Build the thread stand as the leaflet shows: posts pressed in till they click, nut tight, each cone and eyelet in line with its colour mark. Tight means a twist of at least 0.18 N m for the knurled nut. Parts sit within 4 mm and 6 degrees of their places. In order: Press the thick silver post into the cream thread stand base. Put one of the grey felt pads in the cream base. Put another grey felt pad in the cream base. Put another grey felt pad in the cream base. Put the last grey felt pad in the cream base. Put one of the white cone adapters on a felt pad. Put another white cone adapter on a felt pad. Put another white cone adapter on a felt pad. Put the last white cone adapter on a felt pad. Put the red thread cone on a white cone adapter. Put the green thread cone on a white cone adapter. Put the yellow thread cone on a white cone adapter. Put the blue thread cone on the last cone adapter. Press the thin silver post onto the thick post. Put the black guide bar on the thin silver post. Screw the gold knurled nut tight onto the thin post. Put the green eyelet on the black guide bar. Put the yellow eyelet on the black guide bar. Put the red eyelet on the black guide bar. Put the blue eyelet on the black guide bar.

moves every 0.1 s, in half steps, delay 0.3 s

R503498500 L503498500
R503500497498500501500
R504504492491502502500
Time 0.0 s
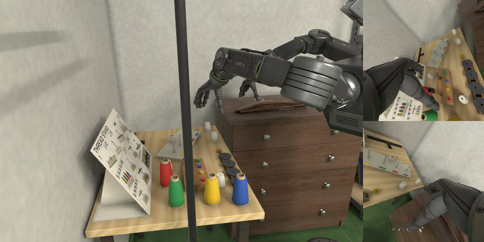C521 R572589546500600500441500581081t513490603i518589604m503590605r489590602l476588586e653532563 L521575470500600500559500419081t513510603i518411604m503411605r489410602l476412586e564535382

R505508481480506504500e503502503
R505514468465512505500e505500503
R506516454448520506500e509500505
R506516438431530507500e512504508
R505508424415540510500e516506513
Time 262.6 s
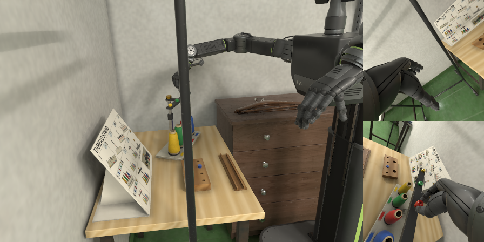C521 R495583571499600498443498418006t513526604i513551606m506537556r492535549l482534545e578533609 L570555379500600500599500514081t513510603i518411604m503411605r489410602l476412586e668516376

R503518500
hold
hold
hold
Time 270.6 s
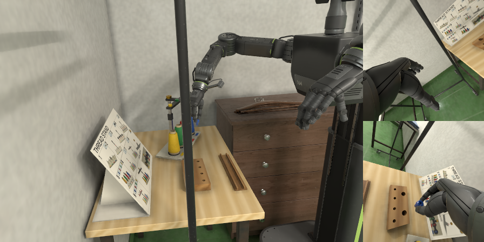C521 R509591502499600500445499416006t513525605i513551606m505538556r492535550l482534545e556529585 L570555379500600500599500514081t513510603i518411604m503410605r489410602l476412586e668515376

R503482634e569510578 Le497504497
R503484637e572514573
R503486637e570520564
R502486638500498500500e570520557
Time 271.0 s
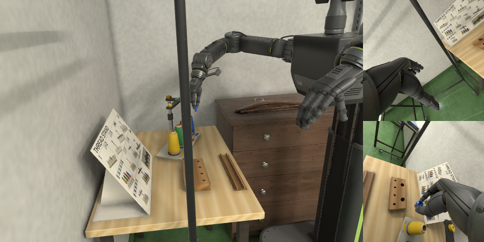C521 R509586523500600500447500415006t513525605i513551606m505538556r492535550l482534545e567530600 L570555379500600500599500514081t513510603i518411604m503410605r489410602l476412586e668515376

R499486638e565516548
R496486637502496499500e557514538
R492486636e547512529
R486488635e534506519
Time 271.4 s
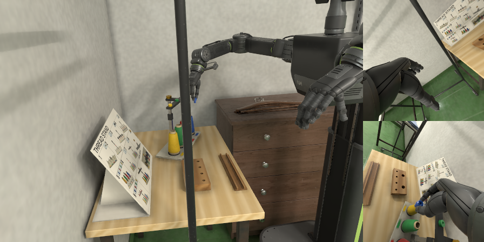C521 R509583546499600500448499415006t513525605i513551606m505538556r492535550l482534545e579533610 L570555379500600500599500514081t513510603i518411604m503410605r489410602l476412586e668515376

R482490633502498499500
R479494626500498500500
R476498613500498500500
R476504594
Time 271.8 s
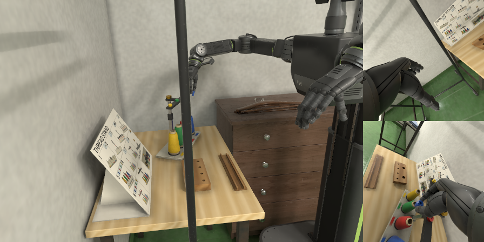C521 R507581568500600500449500414006t513525605i513551606m505538556r492535550l482534545e586535614 L570555379500600500599500514081t513510603i518411604m503410605r489410602l476412586e668516376

R479508576
R485508551
R491508530
hold
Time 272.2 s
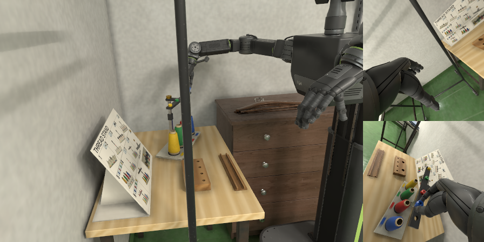C521 R503581585500600499450500413006t513525605i513551606m505538556r492535550l482534545e585535614 L570555379500600500599500514081t513510603i518411604m503410605r489410602l476412586e668516376

hold
R501500502
hold
hold
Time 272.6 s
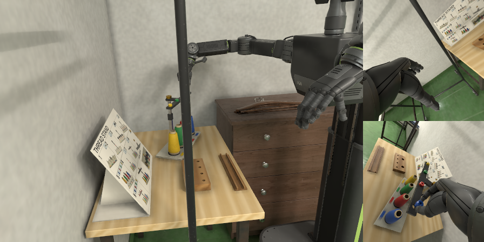C521 R501583589500600500450500414006t513525605i513551606m505538556r492535550l482534545e584536613 L570555379500600500599500514081t513510603i518411604m503410605r489410602l476412586e668516376

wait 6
R503498497
hold
hold
hold
hold
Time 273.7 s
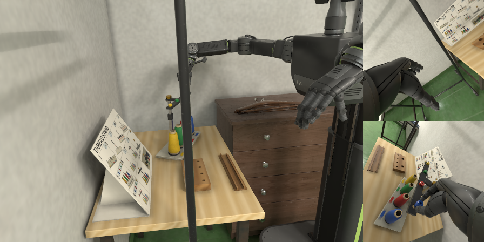C521 R501583589500600500450500414006t513525605i513551606m505538556r492535550l482534545e584536613 L570555379500600500599500514081t513510603i518411604m503410605r489410602l476412586e668516376

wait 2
R503500500
R504500502499498498500
hold
R503502500
R503506500498500501500
R503512500
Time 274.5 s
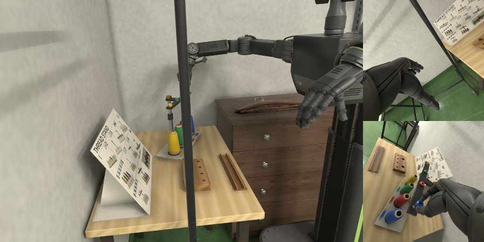C521 R501583589501600500450500413006t513525605i513551606m505538556r492535550l482534545e584536613 L570555379500600500599500514081t513510603i518411604m503410605r489410602l476412586e668516376

R503518500
R503522500
R503518500
hold
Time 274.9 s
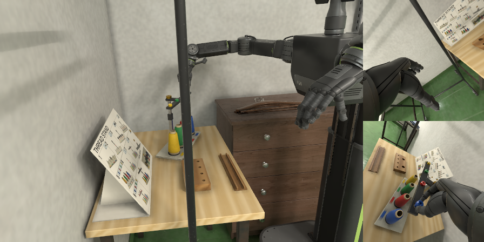C521 R502585589500600499450499413006t513525605i513551606m505538556r492535550l482534545e584537613 L570555379500600500599500514081t513510603i518411604m503410605r489410602l476412586e668516376

hold
hold
Rt501506499i501495499
Rt500502500i500498500
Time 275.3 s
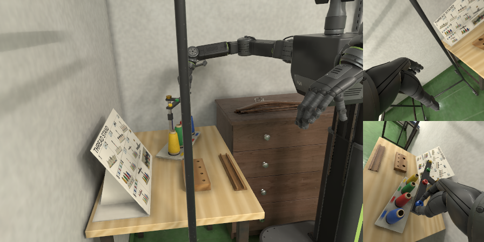C521 R502587589500600499450499413006t513525605i513551606m505538556r492535550l482534545e584537613 L570555379500600500599500514081t513510603i518411604m503410605r489410602l476412586e668516376

Rt500499500i500501500
Rt500499500
R502500499t500498500i500502500
R502498499t500498500i499503500
R502492499t500494499i499507499m500500501r500500501l500500501
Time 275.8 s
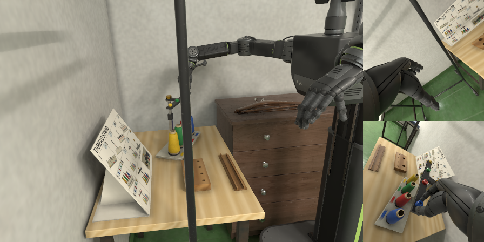C521 R502587589500600499450499413009t513524605i513552606m505538556r492535550l482534545e584537613 L570555379500600500599500514081t513510603i518411604m503410605r489410602l476412586e668516376

R502484499t500494499i499508499m500499503r500500502
R502468493t500497499i500505499m500499504
R504452486t500501500i500501500m500500504l500500501
R506432472m500499503r499500502l500500501
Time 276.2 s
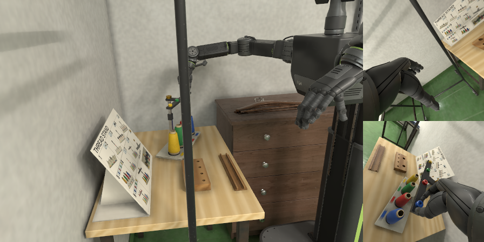C521 R502586589500600499450499413016t513519605i512558605m505537557r492535551l482534546e584537613 L570555379500600500599500514081t513510603i518411604m503411605r489410602l476412586e668516376

R507418461m500500502l500500501e500472497
R508414452m500500502l500500501
R508418447r500500502l500500501
R508434450l500500501
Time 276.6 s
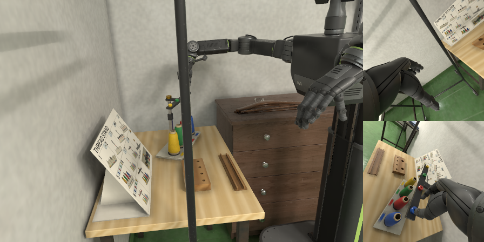C521 R502576585500600499450499413015t513520605i512559605m505536561r491535553l482534547e585534614 L570555379500600500599500514081t513510603i518411604m503411605r489410602l476412586e668516376

R507450458l500500501
R504468471r500499501l500500501
R505482481
hold
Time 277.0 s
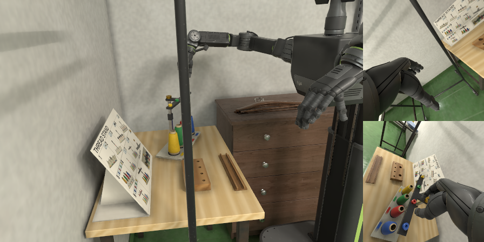C521 R503563576500600499450499413015t513520605i512559605m505536562r491535555l482534549e584530613 L570555379500600500599500514081t513510603i518411604m503411605r489410602l476412586e668516376

R502498496500500500500
hold
R503500500
hold
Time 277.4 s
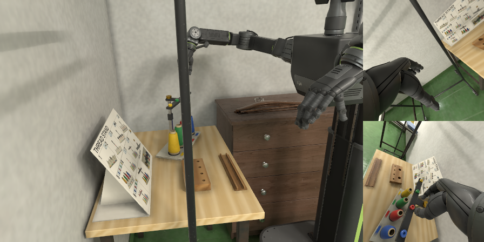C521 R503562574500600499450499413015t513520605i512559605m505536562r491534555l482534549e583530612 L570555379500600500599500514081t513510603i518411604m503411605r489410602l476412586e668516376

hold
hold
hold
hold
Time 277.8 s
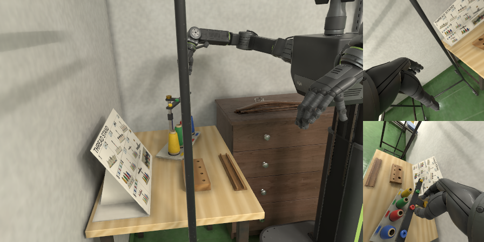C521 R503562574500600499450499413015t513520605i512559605m505536562r491534555l482534549e583530612 L570555379500600500599500514081t513510603i518411604m503410605r489410602l476412586e668516376

hold
hold
hold
hold
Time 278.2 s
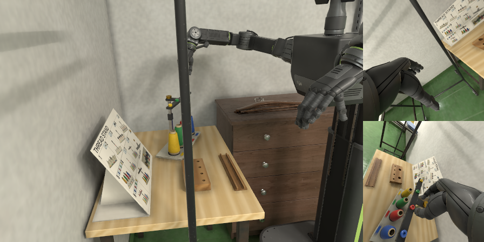C521 R503562574500600499450499413015t513520605i512559605m505536562r491534555l482534549e583530612 L570555379500600500599500514081t513510603i518411604m503410605r489410602l476412586e668516376

done
